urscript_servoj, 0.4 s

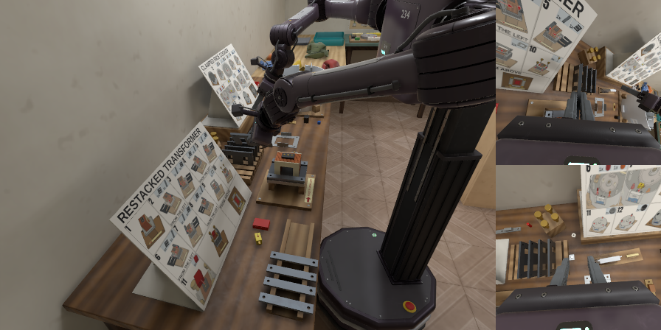R joints 90 63 -102 119 -68 -34 -23, 500 -273 193, 48 -13 -87, -27 -96 0, 35. L joints 100 52 -119 113 -22 1 -37, 522 52 231, 34 -64 -69, -21 -77 60, 6. Torso joints 787. Base. Camera 514 775 629, 3 -82 -57, -100 0 -6
servoj([1.5729, 1.1043, -1.7853, 2.0839, -1.1830, -0.5974, -0.3966]) # right
rq_move(174) # right
servoj([1.7509, 0.9066, -2.0711, 1.9666, -0.3877, 0.0137, -0.6468]) # left
rq_move(242) # left
set_torso([0.787])
set_base([0.000, 0.000, 0.0000])

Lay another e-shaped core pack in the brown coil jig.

servoj([1.5711, 1.1026, -1.7864, 2.0813, -1.1811, -0.5988, -0.3980]) # right
servoj([1.6234, 1.1797, -2.1400, 1.9399, -0.1308, 0.3541, -0.7510]) # left
rq_move(254) # left
set_base([0.000, 0.000, -0.0003])
